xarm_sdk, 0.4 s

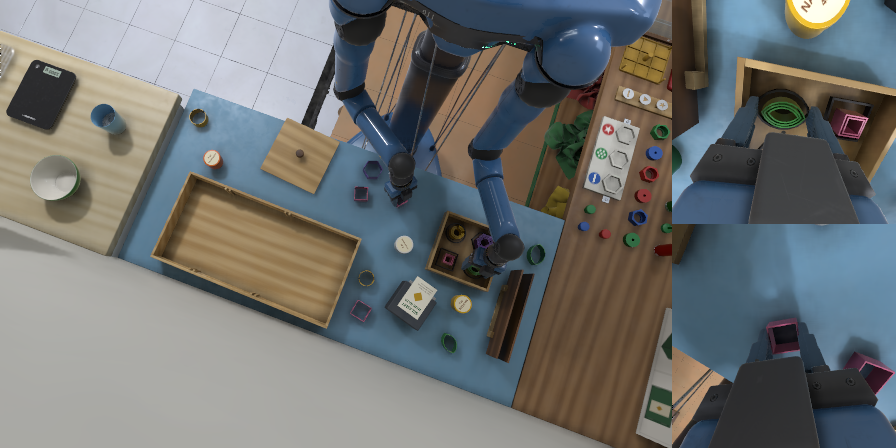R 307 45 28, 17 19 -97, 75 -66 0, 37. L 447 358 35, 26 0 -97, 0 -100 0, 68. Base. Camera 655 -63 1371, -14 -5 -99, -35 94 0
right.set_servo_cartesian([306.7, 44.7, 28.1, -179.9, -15.0, 48.5])
right.set_gripper_position(338)
left.set_servo_cartesian([446.5, 357.9, 35.0, 179.8, -14.9, -0.1])
left.set_gripper_position(611)
base.move(0.0, 0.0, 0.0)

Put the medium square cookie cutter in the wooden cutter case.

right.set_servo_cartesian([307.6, 44.5, 32.9, -179.9, -15.0, 48.5])
right.set_gripper_position(245)
left.set_servo_cartesian([446.7, 357.9, 41.7, 179.9, -14.8, -0.1])
base.move(0.0, -0.1, 0.0)
